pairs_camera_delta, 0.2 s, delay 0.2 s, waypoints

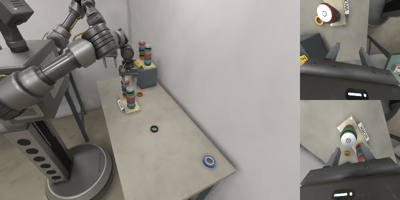R -128 -102 897, -1 79 62, -100 1 -4, 60. L -275 -238 981, -1 78 62, -100 3 -5, 60. Base. Camera 667, 1 -78 -62

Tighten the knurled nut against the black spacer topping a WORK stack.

R: position x=+17 y=+7 z=-59 rotation rx=+0.1 ry=-0.1 rz=-0.1 grip=+20 | L: position x=+1 y=+1 z=-1 rotation rx=+0.0 ry=+0.0 rz=+0.0 | base forward=+0 left=+0 turn_left=+0.0
